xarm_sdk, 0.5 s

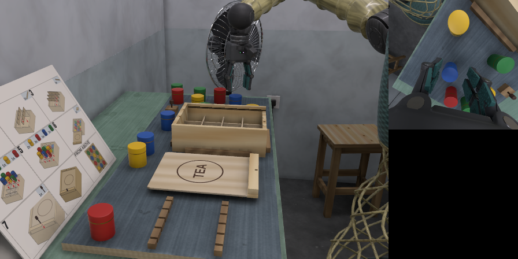R 509 -394 121, 0 -1 -100, 100 7 0, 57. Base. Camera 857 827 469, -14 -91 -38, -99 16 -1
arm.set_servo_cartesian([508.6, -394.1, 120.8, 179.8, 0.3, 93.9])
arm.set_gripper_position(434)
base.move(0.0, 0.0, 0.0)

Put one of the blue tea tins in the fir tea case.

arm.set_servo_cartesian([507.2, -393.0, 112.0, 179.8, 0.4, 93.9])
base.move(0.1, 0.0, 0.0)
